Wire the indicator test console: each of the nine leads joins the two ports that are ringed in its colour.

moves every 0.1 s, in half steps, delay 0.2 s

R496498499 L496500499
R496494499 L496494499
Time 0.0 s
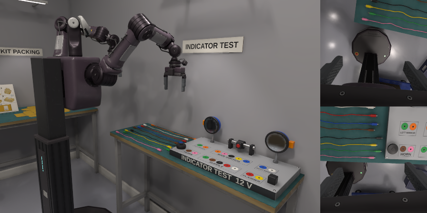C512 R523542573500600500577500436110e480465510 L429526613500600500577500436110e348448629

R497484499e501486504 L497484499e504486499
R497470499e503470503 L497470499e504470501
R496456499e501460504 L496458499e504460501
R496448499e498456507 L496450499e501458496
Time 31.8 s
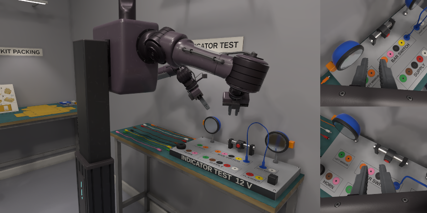C512 R587563529513579560598500479019e555507419 L563563560562579495491500400020e458530609

B503564517
B503561517
B502556515
B502550514
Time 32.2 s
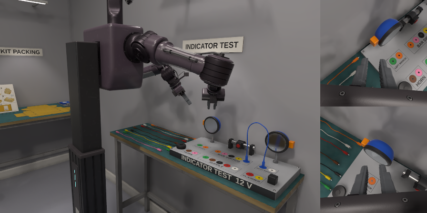C512 R568563560510579561599500485019e542507448 L543563590562579498497500400020e436530632

B502543511
B502535510
B502527507
B501518505
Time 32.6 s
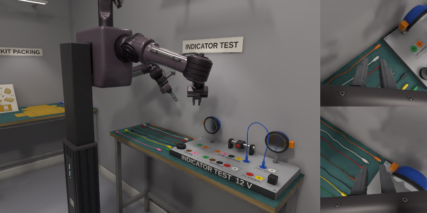C512 R553563582507579561599500488019e533507467 L527563611562578501501500400020e420530648

B501509502
hold
hold
hold
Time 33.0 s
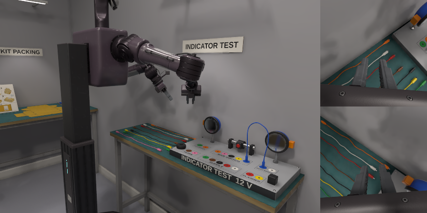C512 R548563589506579561599500490019e531507473 L522563618562578501502500400020e416530652

hold
hold
R495504504497498497503 L489504510502502499500
R498512501495494491504 L485510513505504503503
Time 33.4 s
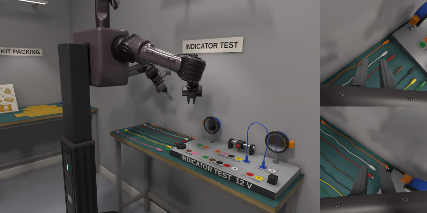C512 R549563588506579561599500490019e531507472 L523563617562579502502500400020e416530652

R504522501493488485500 L478518522509508503500
R506532500489484480506 L472524530512512505505
R507542502484480476500 L461534542517516507500
R508550504480476471500 L454540553523520507505
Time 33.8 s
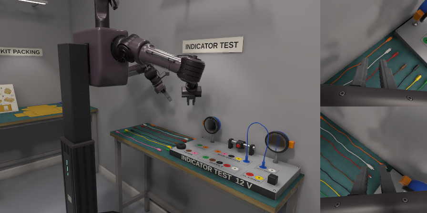C512 R550567589509581558600492497026e531510475 L519567621560580503497506400020e411530654

R511556507478472465500 L447548563528524508500
R513560506477468461500 L440554568532526509500
R512558505474466460500 L440556568537526509500
R512556505474466460503 L442554567541526510500
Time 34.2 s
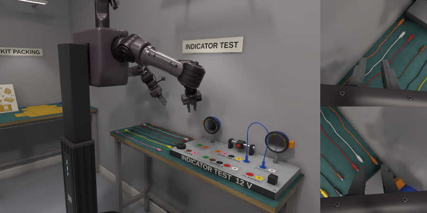C512 R553579590518586548593470519025e533516482 L509576633556582509481523405027e398527658

R513552506473466460500 L445550564546526513500e456476514
R513548506471466461500 L450548560549524514500
R511544509471468463500 L457544556547522516500
R511542509469470464500 L462542550548520520500
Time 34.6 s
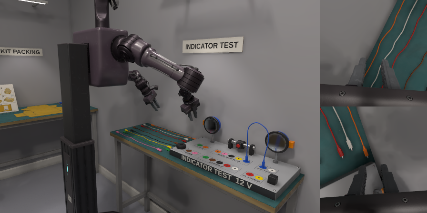C512 R556591592533587537572452549026e533521490 L497588648552582525460549423027e388522661

R510538511467470462500 L471538547548516525500
R510536511464472465500 L479536545545512530500
R509536514462474466500 L486534540541510535500
R509536516460476467500 L489534539538508540500
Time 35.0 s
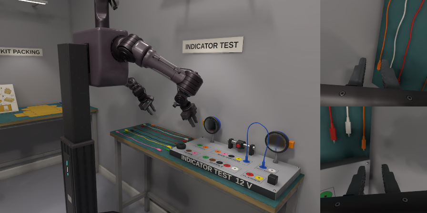C512 R559601594549583526543451576028e534525500 L489598659543577547441563450027e390521661

R508534518456478468500 L494534540533506544500
R508532518457482470500 L496532541528502548500
R506528517460484473500 L496532541523502551500
R505524515465486477500 L496532539519502553500
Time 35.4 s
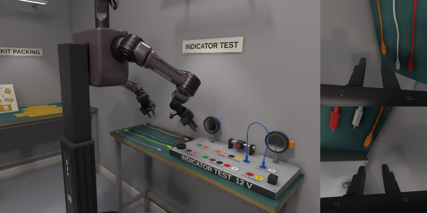C512 R561608597564576513521468592028e533527513 L488605667526573563422555468027e400526659

R502520512471490482500 L497530537514502550500
R502516508477492486500 L500524532510500545500
R499510504484494490500 L500518527507500535500
R499504503490496495500 L499514521505502530500
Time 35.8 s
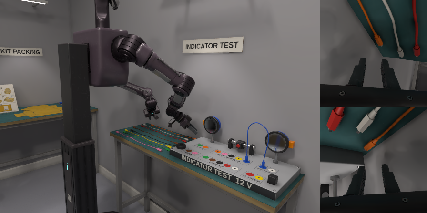C512 R562615602576564500506494600028e529530531 L488613678496567574405520476027e419534647

R498502501 L497510516504502520500
L499506509502500512500
L499500503500500506500
L497498499501500502500
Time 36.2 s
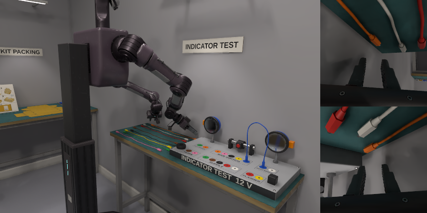C512 R563616602579562497503500600028e527531533 L488616682483562577403502477027e427534642

hold
hold
hold
hold
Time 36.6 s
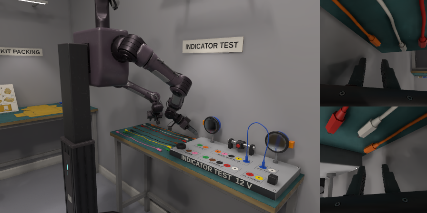C512 R563616602579562497503500600028e527530533 L488616682482562577403500477027e428534642

R499498498
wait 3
L499504496
L501514496
L501526496
L501532496500498500500
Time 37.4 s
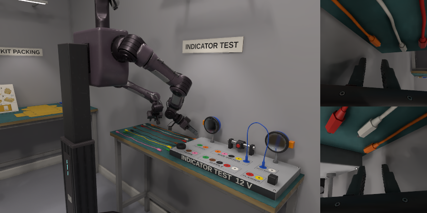C512 R563616602579562497503500600028e527530533 L488618682482562577403500477027e429534641

L501532496
L499528496
R497498499499500498500 L497518497
L497508497
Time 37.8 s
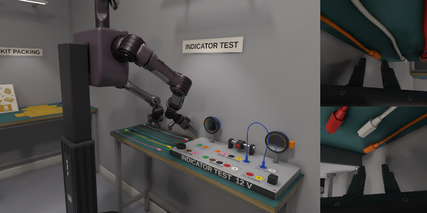C512 R563616602579562497503500600028e527530533 L489625682481562577403500476027e433535636

R497498499
hold
hold
L497504499497500499473
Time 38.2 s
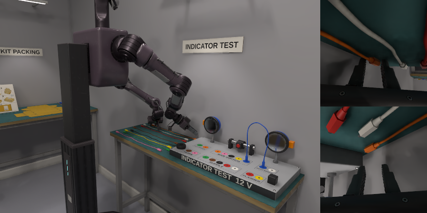C512 R563616602579561497503500600028e527530534 L489626682481561577403500476027e434535636

hold
hold
hold
hold
hold
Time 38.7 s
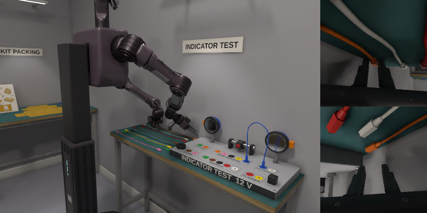C512 R563616602579561497503500600028e527531534 L489626681481561577403500476012e434536636

R498498501500502500500 L497500499496502499500
L497492499493504498500
R499502498500508500500 L501482496484506497500
R498506494500516500500 L504474492473508494500
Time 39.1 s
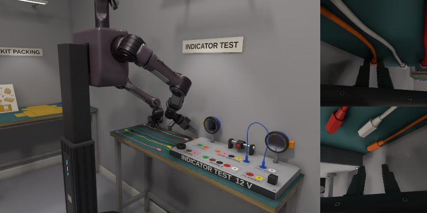C512 R563616602579561497504500600028e527531534 L489626681483563575403500478012e432535637

R498508494500524500500 L503474491468510493500
R498508494500526500500 L504480492467512494500
R498508494499524498500 L504486492469510495500
R499506496499518498500 L505490496480504496500
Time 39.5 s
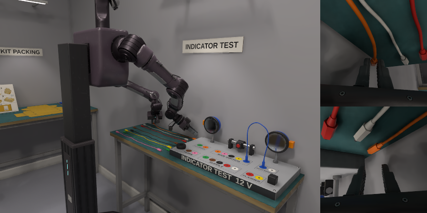C512 R563618601577562484520500598028e521535538 L490621679491579561401500486012e424532646

R499504496500512500500 L504494501489500499500
hold
hold
L503494503497496499500
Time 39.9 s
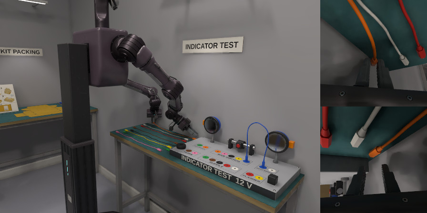C512 R563619601575561476530501596028e518537542 L490621679494584554400500490012e421532648

hold
hold
hold
R496502501502502499500
R495508504
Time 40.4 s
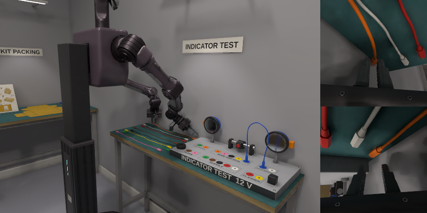C512 R563619601576561476529500596028e518537542 L490621678495585553400500490012e421531648

R494516506500502500500
R492522509500504500500
R494524506
R496522501
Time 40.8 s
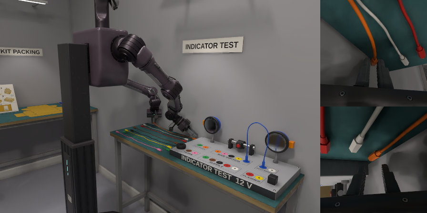C512 R562622602575561475531500595028e515537546 L490621678495585553401500490012e421531649

R497514499
R499508498
hold
R499504498503500501471
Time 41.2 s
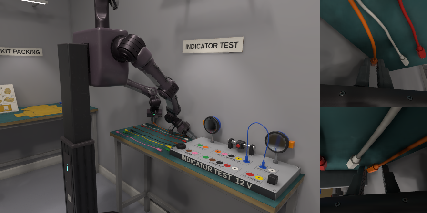C512 R562626603575561475532500595029e512537549 L490621678495585553401500490012e421531648

hold
hold
R499504498501500502500
R500504500
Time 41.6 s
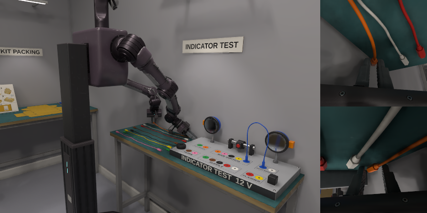C512 R562626603575561475532500595029e512537549 L490620678495585553401500490012e421531648

hold
hold
hold
hold
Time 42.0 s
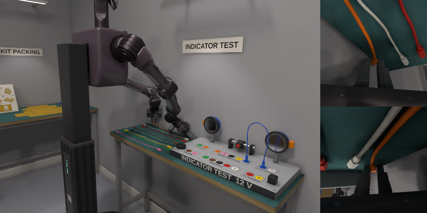C512 R562626603575561474532500595012e512537549 L490620678495585553401500490012e421531648

hold
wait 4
R499502496505500503500 L504494499501496496500
R498500494511500503500 L504490492501494491500
R495496491518502505500 L502484480503492482500
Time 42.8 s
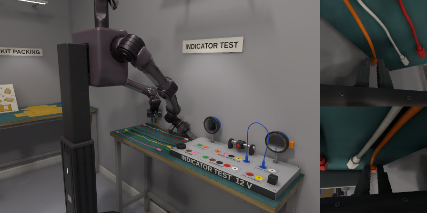C512 R562626603575562475533499595012e512538548 L491620678496584553401502489012e421531649

R493490485523504505500 L500480466507490475500
R489484480528506508500 L497474457509490468500
R489476480537506509500 L498466448508490460500e450490522
R489474478543506509500 L500458441504488453500e448480529
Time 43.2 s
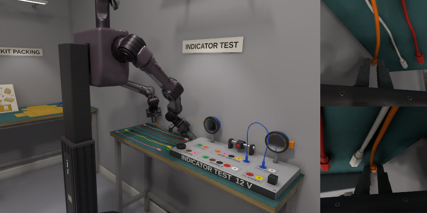C512 R561625601571568484535485592012e520538536 L491616673507582557404520483012e412532652

R488472476546508513500 L502452434500488448500
R489468478547508514500e535474413 L503448432496490447500
R489466478547508516500e531466414 L504446434487492447500
R488464476548508518500 L507442437478494450500
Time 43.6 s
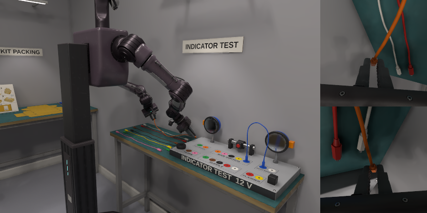C512 R559619597565576502542462582012e526536521 L492608661529575559417551476012e403529656

R488460475547510521500 L510440438469496457500
R488456476545510523500 L515438441463498464500
R488452476543510524500 L518440446459498469500
R491448473540512527500 L520442450452496475500e464500499
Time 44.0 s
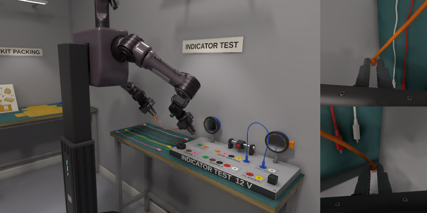C512 R556610591553580529556442558012e532526495 L494593645554571545442570458012e393518663

R493444473537514530500 L521444455448494483500
R496440474532518534500 L526448458446492490500
R498438475527520538500 L526452458446486496500
R501434477523520539500 L531452459447480498500
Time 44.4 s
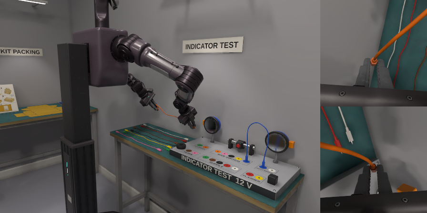C512 R554597586539580546575443534012e531516479 L499581635563575519454556431012e388519662

R501430479519522540500 L533454458449474499500e549508497
R503424478515524541500 L534456455454468502500e560508496
R504424480513524542500 L536458455461466502500
R505428484513524540500 L537464457466464500500
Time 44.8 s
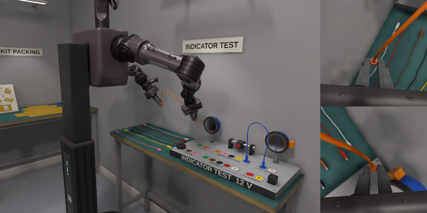C512 R555582581523581553593466512012e530505471 L507571626562579502471525408012e397522661

R502434487514522536500 L531468460472466498500
R501444491511516528500 L525474467479470500500
R500456494509512520500 L519480473485476500500
R501468496509508514500 L513486481491482499500
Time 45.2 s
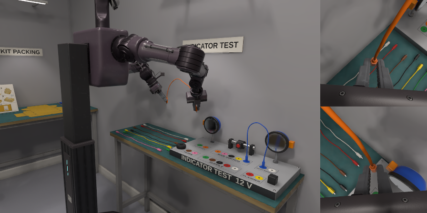C512 R556568577510581558600492495012e529497466 L515564617561579500495504400012e410525657

R499478496507506508500 L509492489493488498500
R497488499 L503496495
R496494501501500502500 L497498497500498500500
R496498501 L496498499
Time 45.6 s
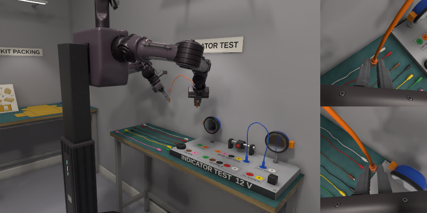C512 R557563577507579561599500490012e527494464 L517562614562579502504499400012e415526655

hold
hold
hold
L496498501
hold
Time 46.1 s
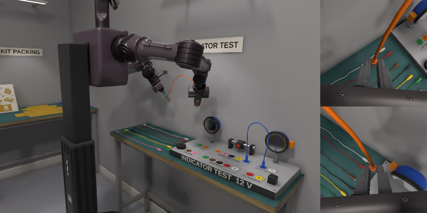C512 R557563577506579562600500490012e528495464 L517562614562579503505500400012e415526655

L496500501
hold
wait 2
B500497499
B499488497
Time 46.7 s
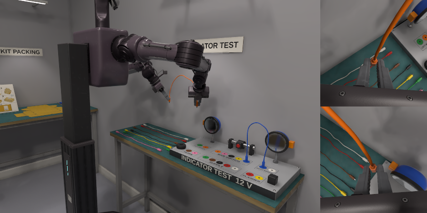C512 R557563577506579561600500490012e528495464 L517563614562579503505500400012e415526655

R497498499 B497477494
L502498493500500500500 B495466491
B493458488
B493452487
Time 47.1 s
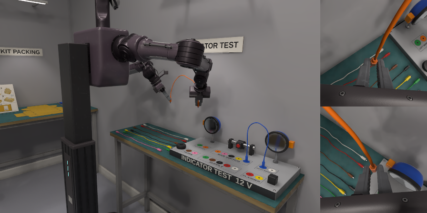C512 R560563571507579561599500489012e531494455 L521563609562579501503499400012e422526648

B493449486
B493450486
B493454487
B494460489
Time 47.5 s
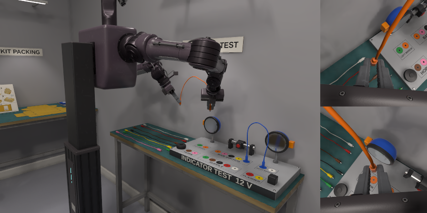C512 R574563545509579561599500485012e540494432 L537562585562579499499499400012e439526629

B496469492
B497480495
B499492498
hold
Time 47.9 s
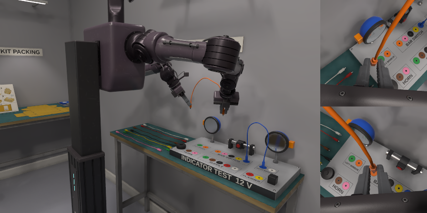C512 R583563528511578561598501482012e545495419 L547562568562579498497500400012e447526619

hold
hold
hold
hold
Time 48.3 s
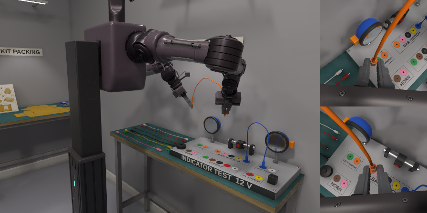C512 R583563528511579561598500482012e546495417 L547563568562579497496499400012e449526617

hold
hold
L495498504
hold
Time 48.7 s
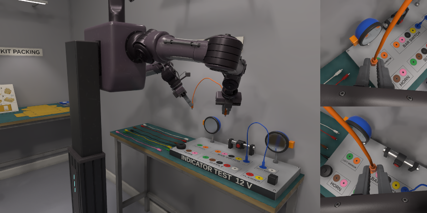C512 R584563526511579561598500482012e545494417 L548562566562579497496499400012e450526617

hold
hold
hold
R497502497500496500500 L500502494
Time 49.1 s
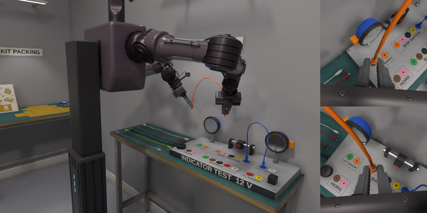C512 R584563527511579561598500482012e545495417 L548562567562579497496499400012e449526617

R497504499500492500500 L503506489
R497506499500488500500 L506512479500502500500
R499508498500484500500 L508520472500504500500
R499514496500478500500 L512528467500504500500
